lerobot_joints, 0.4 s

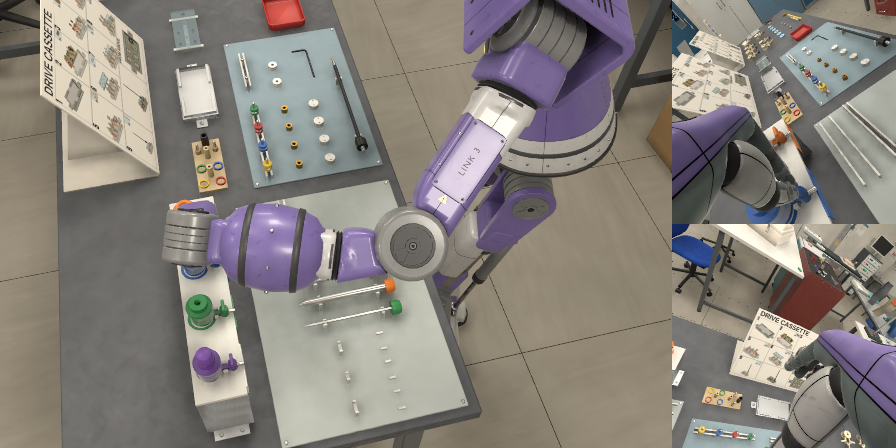R joints 120 24 -78 123 -100 103 -84, 355 3 480, 0 0 -100, 100 0 0, 96, tips 15 -12 123, 21 106 124, 4 106 125, -13 107 122. L joints 42 48 -21 71 87 -82 -72, 460 340 163, 0 -1 -100, -34 94 -1, 0, tips 14 -39 125, 17 -50 125, 6 -44 72, -10 -40 65. Torso joints 532. Base. Camera 191 944 1141, 6 -57 -82, -99 -11 0
{"right_j1.pos": 119.6, "right_j2.pos": 24.4, "right_j3.pos": -77.7, "right_j4.pos": 123.1, "right_j5.pos": -99.9, "right_j6.pos": 102.5, "right_j7.pos": -84.0, "right_grip.pos": 100, "right_thumb_x.pos": 14.9, "right_thumb_y.pos": -12.1, "right_thumb_z.pos": 123.1, "right_index_x.pos": 21.1, "right_index_y.pos": 105.6, "right_index_z.pos": 124.2, "right_middle_x.pos": 3.9, "right_middle_y.pos": 106.3, "right_middle_z.pos": 125.3, "right_ring_x.pos": -12.5, "right_ring_y.pos": 106.7, "right_ring_z.pos": 121.6, "left_j1.pos": 41.8, "left_j2.pos": 48.1, "left_j3.pos": -21.3, "left_j4.pos": 70.9, "left_j5.pos": 86.9, "left_j6.pos": -82.3, "left_j7.pos": -72.3, "left_grip.pos": 0, "left_thumb_x.pos": 14.4, "left_thumb_y.pos": -38.6, "left_thumb_z.pos": 124.9, "left_index_x.pos": 17.0, "left_index_y.pos": -50.1, "left_index_z.pos": 125.3, "left_middle_x.pos": 6.4, "left_middle_y.pos": -43.9, "left_middle_z.pos": 72.4, "left_ring_x.pos": -9.7, "left_ring_y.pos": -40.2, "left_ring_z.pos": 64.5, "t1.pos": 532.2, "forward.pos": 0.0, "left.pos": 0.0, "turn_left.pos": 0.0}

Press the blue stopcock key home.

{"right_j1.pos": 119.6, "right_j2.pos": 24.2, "right_j3.pos": -77.9, "right_j4.pos": 122.7, "right_j5.pos": -100.0, "right_j6.pos": 102.4, "right_j7.pos": -84.3, "right_grip.pos": 100, "right_thumb_x.pos": 14.9, "right_thumb_y.pos": -12.0, "right_thumb_z.pos": 123.1, "right_index_x.pos": 21.1, "right_index_y.pos": 105.6, "right_index_z.pos": 124.3, "right_middle_x.pos": 3.9, "right_middle_y.pos": 106.3, "right_middle_z.pos": 125.3, "right_ring_x.pos": -12.6, "right_ring_y.pos": 106.7, "right_ring_z.pos": 121.6, "left_j1.pos": 41.9, "left_j2.pos": 47.1, "left_j3.pos": -21.9, "left_j4.pos": 68.7, "left_j5.pos": 86.2, "left_j6.pos": -81.5, "left_j7.pos": -73.9, "left_grip.pos": 0, "left_thumb_x.pos": 15.4, "left_thumb_y.pos": -47.0, "left_thumb_z.pos": 122.4, "left_index_x.pos": 18.0, "left_index_y.pos": -41.7, "left_index_z.pos": 122.2, "left_middle_x.pos": 6.4, "left_middle_y.pos": -43.9, "left_middle_z.pos": 69.5, "left_ring_x.pos": -9.7, "left_ring_y.pos": -40.8, "left_ring_z.pos": 62.0, "t1.pos": 531.7, "forward.pos": 0.2, "left.pos": 0.0, "turn_left.pos": 0.0}
